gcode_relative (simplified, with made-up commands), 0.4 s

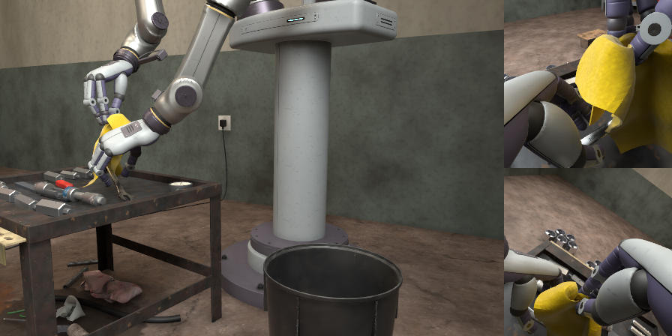R 577 -115 181, 12 13 -98, 97 21 14, 0, tips 17 44 137, 23 61 140, 6 59 140, -12 49 132. L 585 -78 59, -9 -53 -84, -99 16 0, 30, tips 16 -28 137, 25 -75 138, 5 -75 138, -14 -75 134. Camera 1004 777 211, -70 -70 -15, -70 71 0

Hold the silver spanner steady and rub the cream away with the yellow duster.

T1 G91 G1 X0.0 Y0.0 Z0.0 A0.0 B0.0 C0.0 S0.6
T2 G91 G1 X-0.7 Y-4.3 Z-9.4
